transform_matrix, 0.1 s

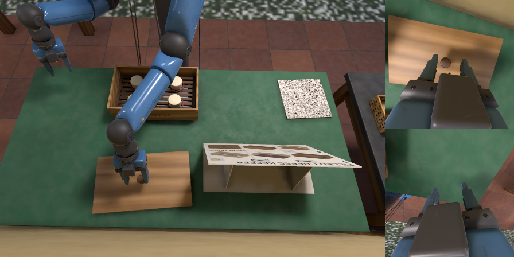R 384 -301 133, 17 -5 -98, 69 -71 15, 56. L 701 140 85, 39 14 -91, 34 -94 0, 56. Base. Camera 779 359 847, -38 -10 -92, -27 96 1
right matrix: 0.708 0.687 0.167 0.384 0.702 -0.711 -0.049 -0.301 0.084 0.152 -0.985 0.133; gripper: 0.056
left matrix: 0.856 0.341 0.388 0.701 0.311 -0.940 0.140 0.140 0.412 0.001 -0.911 0.085; gripper: 0.056
base: 0.000 0.000 0.000

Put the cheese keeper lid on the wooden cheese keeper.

right matrix: 0.708 0.687 0.166 0.384 0.702 -0.711 -0.050 -0.301 0.084 0.152 -0.985 0.133
left matrix: 0.858 0.341 0.383 0.700 0.311 -0.940 0.140 0.142 0.408 -0.001 -0.913 0.080
